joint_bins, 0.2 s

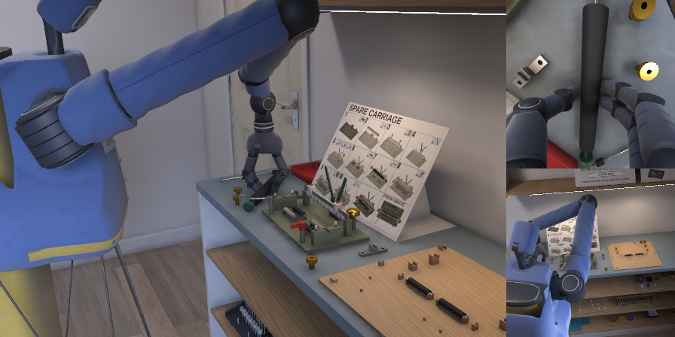R joints 114 4 -111 112 -63 15 47, 589 156 24, 0 1 -100, -87 49 0, 29, tips 0 -27 176, 15 25 178, -15 25 178. Torso joints 588. Base. Camera 323 -1454 597, 13 94 -30, 99 -15 -5

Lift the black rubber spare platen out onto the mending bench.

128 128 128 128 128 128 128 59 128 126 128 128 130 128 128 130 128 128 128 128 128
